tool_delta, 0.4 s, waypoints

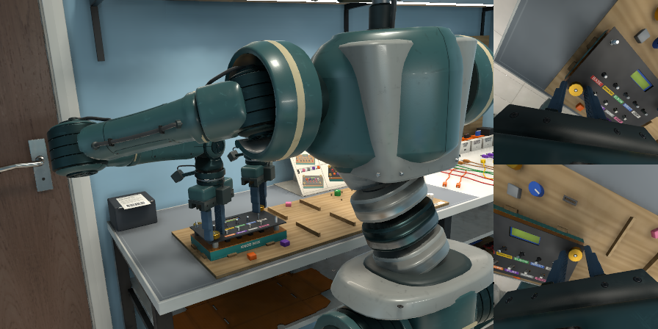R 13 376 1061, 0 100 0, 43 0 90, 33. L -97 375 891, 0 100 0, 55 0 84, 33. Base. Camera 448, -1 24 97, 100 6 0

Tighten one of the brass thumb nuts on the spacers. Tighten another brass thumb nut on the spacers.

R500500500500500462467 L500500500500500462467 B500500500
